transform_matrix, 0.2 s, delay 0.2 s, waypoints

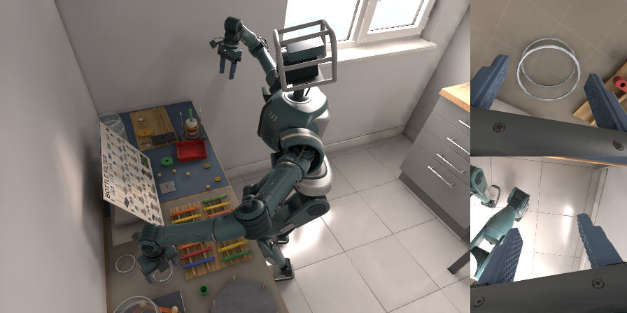R 301 -288 340, 14 11 -98, 64 -77 0, 60. L 497 499 33, 0 0 -100, -76 -65 0, 82. Base. Camera 268 934 979, -1 -72 -69, -100 0 2
right matrix: 0.756 0.641 0.135 0.301 0.631 -0.768 0.112 -0.288 0.175 0.001 -0.984 0.340; gripper: 0.060
left matrix: 0.649 -0.761 -0.004 0.497 -0.761 -0.649 0.003 0.499 -0.005 0.001 -1.000 0.033; gripper: 0.082
base: 0.000 0.000 0.000

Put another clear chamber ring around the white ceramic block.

right matrix: 0.754 0.643 0.132 0.302 0.633 -0.766 0.113 -0.289 0.174 -0.001 -0.985 0.340
left matrix: 0.656 -0.755 -0.002 0.497 -0.755 -0.656 0.003 0.499 -0.004 0.000 -1.000 0.029; gripper: 0.059
